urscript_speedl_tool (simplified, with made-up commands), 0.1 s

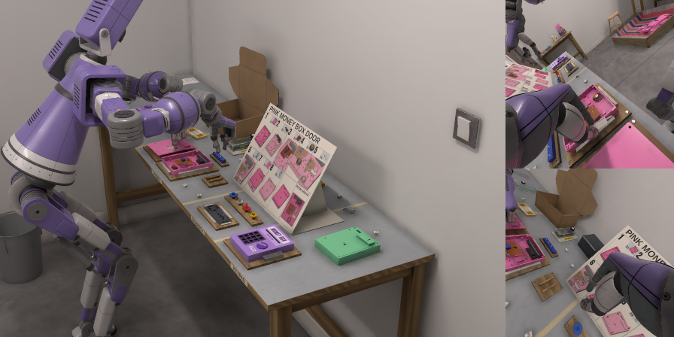R -105 949 2111, 0 100 0, 63 0 78, 6, tips 15 31 124, 15 62 125, 7 43 74, -10 40 66. L -289 1053 2377, 0 100 0, -30 0 95, 0, tips 16 -36 125, 16 -57 126, 6 -44 65, -10 -42 58. Base. Camera 1122, 0 44 90, 100 0 0

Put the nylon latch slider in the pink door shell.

right: speedl(in_tool([0.000, 0.000, 0.000, 0.00, 0.00, 0.00]), a=5)
right: rq_move(239)
right: set_thumb([0.000, 0.000, 0.000])
right: set_index([0.000, 0.000, 0.000])
right: set_middle([0.000, 0.000, 0.000])
right: set_ring([0.000, 0.000, 0.000])
left: speedl(in_tool([-0.043, -0.245, 0.023, 0.03, -0.05, 0.74]), a=5)
left: rq_move(255)
left: set_thumb([0.000, 0.000, 0.000])
left: set_index([0.000, 0.000, 0.000])
left: set_middle([0.000, 0.000, 0.000])
left: set_ring([0.000, 0.000, 0.000])
set_base([0.000, 0.000, 0.00])
